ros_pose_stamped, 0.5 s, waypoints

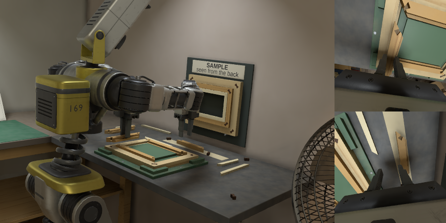R 551 24 933, 0 0 -100, 100 -4 0, 43. L 283 112 946, 0 0 -100, 1 -100 0, 20. Base. Camera -673 -1091 1339, 69 70 -19, 72 -69 7
right_pose: {position: {x: 0.5515, y: 0.0240, z: 0.9329}, orientation: {x: 0.720, y: 0.694, z: 0.002, w: 0.001}}
right_gripper: {position: 0.0427}
left_pose: {position: {x: 0.2830, y: 0.1119, z: 0.9456}, orientation: {x: 1.000, y: 0.005, z: 0.002, w: 0.001}}
left_gripper: {position: 0.0197}
base: {forward: 0.0000, left: 0.0000, turn_left: 0.000}

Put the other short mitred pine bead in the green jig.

right_pose: {position: {x: 0.5520, y: 0.0242, z: 0.9324}, orientation: {x: 0.720, y: 0.694, z: 0.001, w: 0.000}}
left_pose: {position: {x: 0.2837, y: 0.1120, z: 0.9455}, orientation: {x: 1.000, y: 0.005, z: 0.001, w: 0.001}}
left_gripper: {position: 0.0000}
base: {forward: 0.0483, left: 0.0000, turn_left: 0.000}
